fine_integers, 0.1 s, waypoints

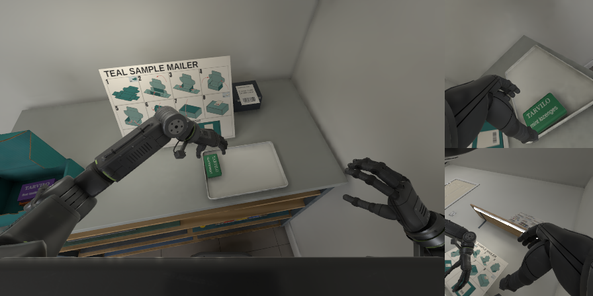R 266 -253 284, 61 67 -43, 34 28 90, 71, tips 12 -3 104, 18 80 105, 3 81 105, -11 81 102, -23 81 89. L 462 37 80, -1 0 -100, -22 97 0, 72, tips 12 2 104, 18 -82 105, 3 -82 105, -11 -81 102, -23 -81 89. Base. Head 0 57. Camera 122 -1 647, 54 0 -84, 0 -100 0
26611,-25323,28407,9303,22090,14199,7068,1240,-253,10421,1761,8048,10515,316,8102,10510,-1051,8105,10216,-2326,8074,8949,46183,3695,7973,3549,-31155,-37,7203,1234,245,10431,1761,-8194,10542,311,-8242,10487,-1062,-8115,10239,-2316,-8122,8912,0,0,0,-14,10001

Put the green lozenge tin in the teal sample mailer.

26574,-25253,28445,9302,22085,14208,7071,1246,-252,10424,1745,7952,10579,313,8088,10509,-1048,8116,10216,-2300,8130,8889,45183,3497,3373,3641,-31125,40,6298,1237,-572,10462,1760,-7831,10542,313,-7902,10486,-1061,-7928,10238,-2334,-8026,8931,-15,14,1,103,9971
